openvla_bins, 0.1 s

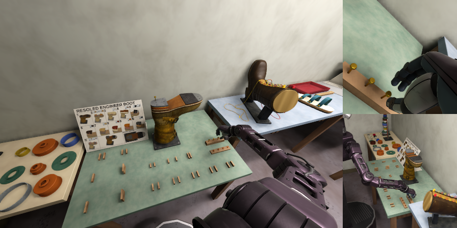R 326 149 771, -2 71 70, -26 -68 69, 18, tips 13 24 104, 20 55 106, 5 55 105, -8 33 56, -18 33 50. Base. Camera 682, 0 -76 -65

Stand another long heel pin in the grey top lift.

128 131 131 128 128 128 56 128 128 128 128 128 128 128 128 128 128 128 128 128 128 128 128 128 128
